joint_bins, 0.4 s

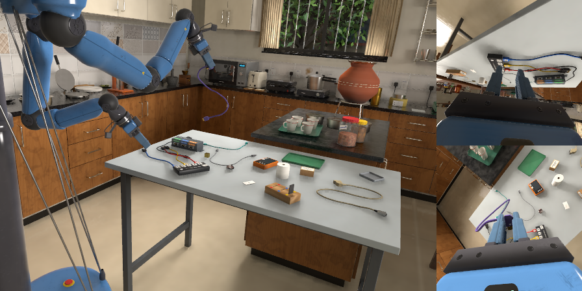R joints -28 58 84 -14 -105 -148, 708 50 456, 62 6 -78, -15 -97 -19, 19. L joints -38 -17 129 -18 -76 26, 407 42 126, 63 -11 -77, 18 98 0, 31. Torso joints 705. Base. Camera -80 -1236 556, 53 79 -30, 84 -54 6

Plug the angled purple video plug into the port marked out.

128 128 129 128 127 128 1 127 128 128 127 128 129 83 128 143 68 148
